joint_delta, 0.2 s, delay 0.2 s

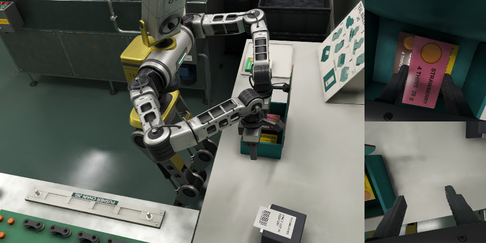R joints 101 56 -89 100 94 -95 39, 466 -271 182, 10 1 -100, 9 -100 0, 60. L joints 100 6 -102 84 -86 79 -97, 457 -36 102, 12 1 -99, 10 -99 0, 51. Torso joints 402. Base. Camera 604 -1016 1072, -33 63 -70, 92 36 -11

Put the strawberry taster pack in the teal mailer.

L456489452493463442512498 B500500500
